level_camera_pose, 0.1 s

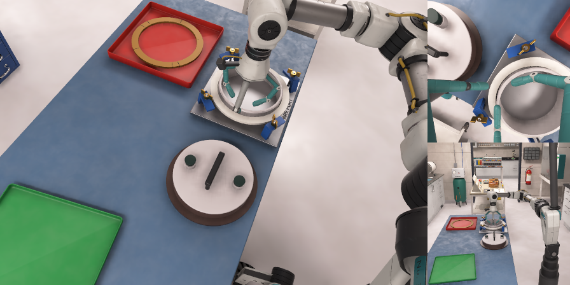R 150 717 550, -3 100 -6, 37 6 93, 55, tips 0 -29 167, 33 15 169, -33 15 170. Base. Camera 794, 9 85 52, 99 -10 0
R537679387497600494537506593055t500500500i500500500m500500500 B500500500

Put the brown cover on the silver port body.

R538671388500600500537500593046i493499499m507500498
